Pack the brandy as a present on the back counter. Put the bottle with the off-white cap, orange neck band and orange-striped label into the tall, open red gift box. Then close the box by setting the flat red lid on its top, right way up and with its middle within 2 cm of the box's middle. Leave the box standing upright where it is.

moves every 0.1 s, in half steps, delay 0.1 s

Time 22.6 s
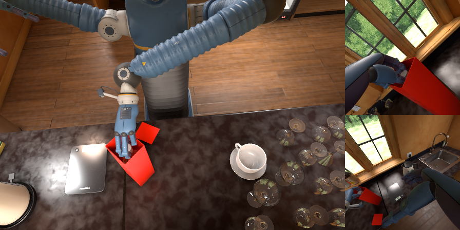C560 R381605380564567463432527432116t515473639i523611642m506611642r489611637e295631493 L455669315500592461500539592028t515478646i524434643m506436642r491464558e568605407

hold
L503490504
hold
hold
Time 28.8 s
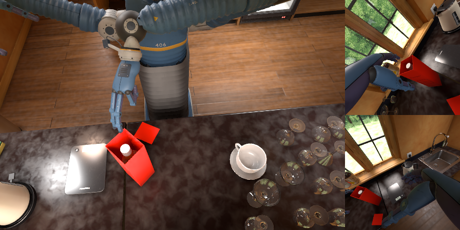C560 R381605380564567463432526432116t515473639i523611642m506611642r489611637e294631493 L459648348507599486531511594105t515481648i525364632m506358638r491476571e581598420

L511518579521520490500e516512497
L510540563517514493500t500499500e510516490
L508566541511508494500t501495501e507522482
L507584525506506497500e504524477
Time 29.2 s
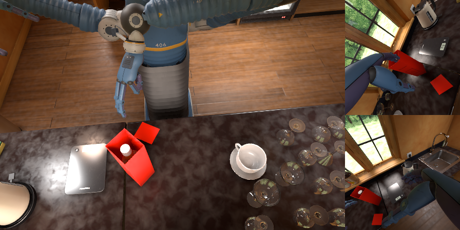C560 R381605380564567462432526432116t515473639i523611642m506611642r489611637e294631493 L461656362512599497542498591105t515482648i525364632m506358638r491476571e585601420

L503600516504502499500t500501500e501528471
L502604512t499509499e496530470
L502610512t499508499e494534467
L504610511t500501500e494534467
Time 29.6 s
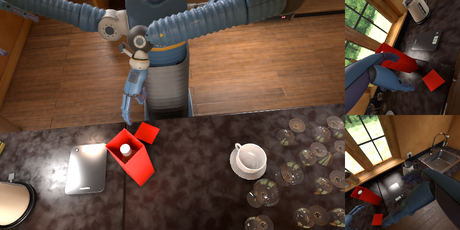C560 R381605380564567463432527432116t515473639i523611642m506611642r489611637e294631493 L462678364512599498543496590111t515487647i525364632m506358638r491476571e586606414

L504608511t501495501e489534465
L504606511e487538464
L504608509t500499500e484542460
L503606507t499506499e482544459
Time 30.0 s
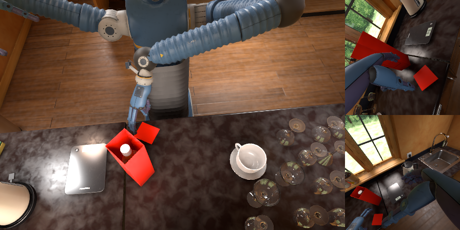C560 R381605380564567463432526432116t515473639i523611642m506611642r489611637e295631493 L462702366512599499543496590106t515482648i525364632m506358638r491476571e584614408

L502596510t499506499e480542461
L502582510t500499500e483540465
L503558507t501495501e487530474
L503532504
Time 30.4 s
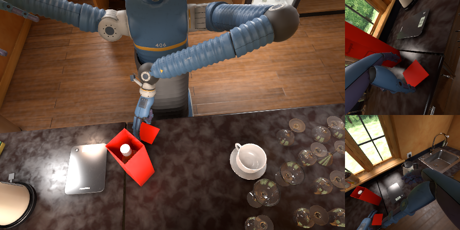C560 R381605380564567463432526432116t515473639i523611642m506611642r489611637e294631493 L462720367512599499543496590108t515484648i525364632m506358638r491476571e582621401

L503514504t500499500
Lt499506499
Lt499506499
Lt500499500
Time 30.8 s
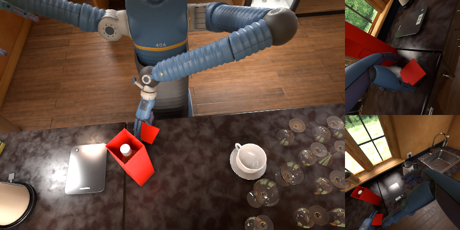C560 R381605380564567462432526432116t515473639i523611642m506611642r489611637e294631493 L462722367512599498543496590111t515487647i525364632m506358638r491476571e582622400

Lt501495501
hold
Lt500499500
L502502502t500498500
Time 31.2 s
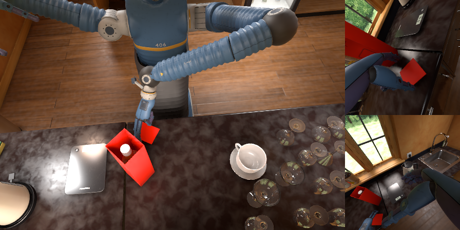C560 R381605380564567463432526432116t515473639i523611642m506611642r489611637e294631493 L462722367512599498543496590106t515483648i525364632m506358638r491476571e582622400

L502508502
L503518504498502500500
L502526502t500498500
L500530502
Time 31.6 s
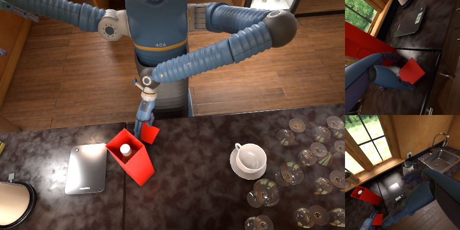C560 R381605380564567463432526432116t515473639i523611642m506611642r489611637e294631493 L462726367512599498544497590105t516481648i525364632m506358638r491476571e582625399

L500530502t500498500e483516485
L503526504
L503518504t500498500
L502510502
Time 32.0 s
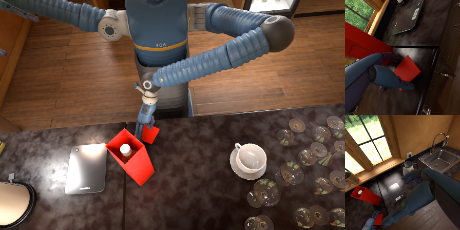C560 R381605380564567463432526432116t515473639i523611642m506611642r489611637e294631493 L462732368512599498544497590103t516479648i525364632m506358638r491476571e580627397

Lt500498500
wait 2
Lt501498500
hold
L500498502
Lt500498500
hold
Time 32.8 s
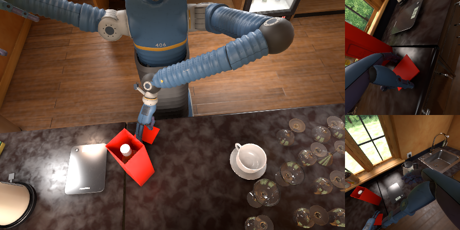C560 R381605380564567463432526432116t515473639i523611642m506611642r489611637e294631493 L462733367512599498544497590100t516476648i525364632m506358638r491476571e580628396

hold
Lt499512499i500506503m501507503
Lt499510500i501506503
Lt498514499i504507503m501507503
Lt499505500i504507503m501507503
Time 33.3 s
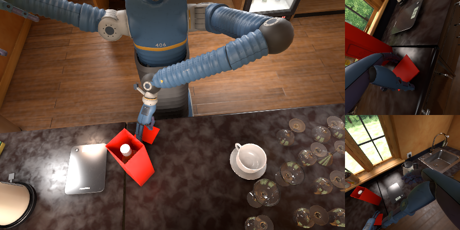C560 R381605380564567463432526432116t515473639i523611642m506611642r489611637e294631493 L462733367512599498544497590103t515485648i525370635m506365641r491476571e580628396

Lt500498500i502507503m501507503
Lt500498501i500507503m500507503
Lt500498500i500507502m500507502
Lt501498500i500507502m500507502
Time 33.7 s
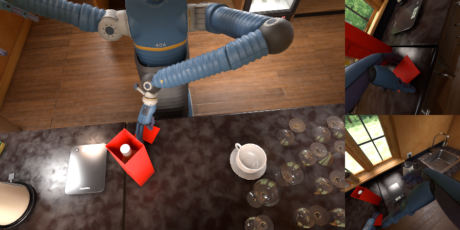C560 R381605380564567463432526432116t515473639i523611642m506611642r489611637e294631493 L462733367512599498544497590096t514487648i528379638m507374644r491476571e580628396

Li499507502m500507502
Li499507502m500507502
Lt500498500i499507502m500507502
Li499507501m500507501
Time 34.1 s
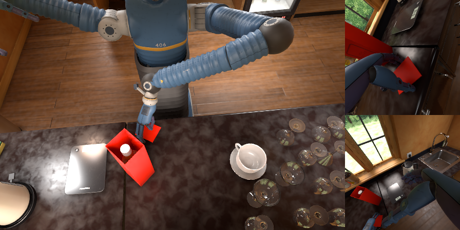C560 R381605380564567463432526432116t515473639i523611642m506611642r489611637e294631493 L462733367512599497544497590086t515485648i528387641m507381646r491476571e580628396

Lt500498500i499507501m500507501
Li499507501m500507501
Li499507501m500507501
Lm500507501
Lm500505501
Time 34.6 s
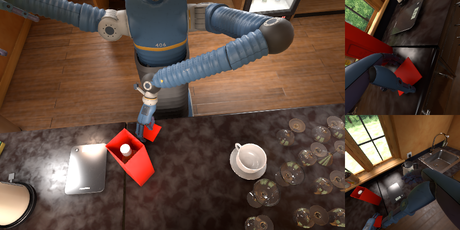C560 R381605380564567463432526432116t515473639i523611642m506611642r489611637e294631493 L462732367512599497544498590083t515488648i527392641m507388647r491476571e580628396

hold
L502496502
L502490502
L502478502
L500458502m500501500
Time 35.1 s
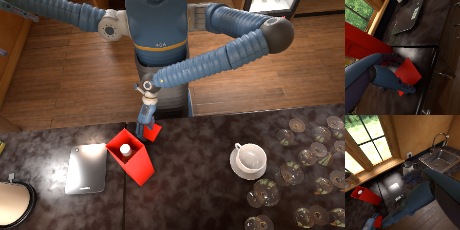C560 R381605380564567463432526432116t515473639i523611642m506611642r489611637e294631493 L462731367512599497544497590082t515488648i527392641m507391648r491476571e581627397

L500434500e502468520
L501412496500504498500e506456529
L500398492500506500500e510456533
L500392488500506500500e514462532
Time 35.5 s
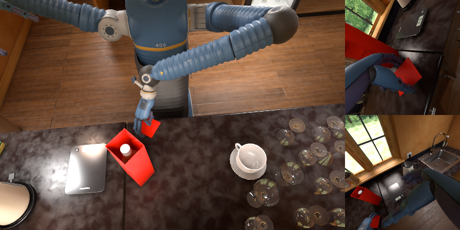C560 R381605380564567462432526431116t515473639i523611642m506611642r489611637e294631493 L462715366512599497546497589081t515488648i527392641m507391648r491476571e583619403

L501390486500508500500e514468530
L501394486500510500500e511474526
L499390484500510500500e511474524
L499390486500508500500e506476521
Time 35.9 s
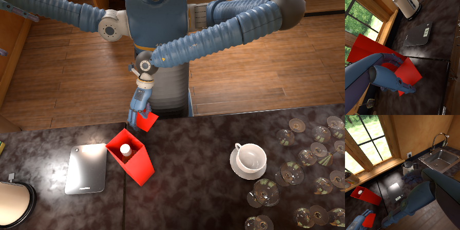C560 R381605380564567463432526432116t515473639i523611642m506611642r489611637e295631493 L462690362512599496552497585081t515488648i527392641m507391648r491476571e587612410

L499392486500508500500e503480518
L499392486500508500500e501482514
L501394486500508500500e498484513
L501392484500510500500e496484511
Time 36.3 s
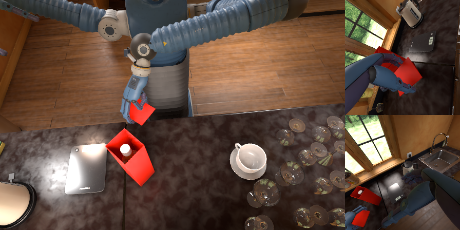C560 R381605380564567462432526432116t515473639i523611642m506611642r489611637e294631493 L461670359512599496556497583081t515488648i527392641m507391648r491476571e588608414

L500396480500510500500e491488506
L498408470500508500500e483494497
L495430454500508500500e475502484
L492454436500506500500e470512473
